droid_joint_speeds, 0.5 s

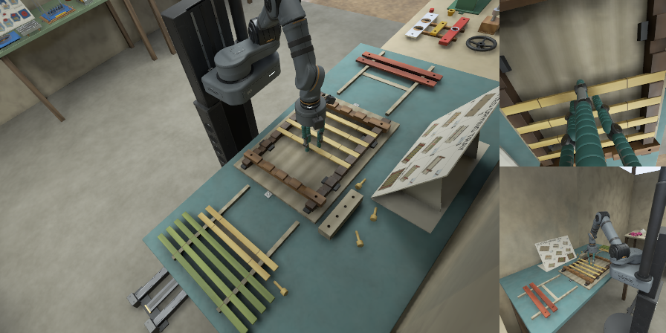R joints -74 100 41 105 -10 39 23, 444 -12 28, 1 0 -100, -86 -51 -1, 39. Torso joints 760. Base. Camera 898 -584 869, -53 33 -78, 70 69 -18

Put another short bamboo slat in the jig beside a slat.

[0.10, -0.03, -0.12, -0.02, -0.05, 0.17, -0.11, 0.67, 0.000, 0.000, 0.000, 0.000]
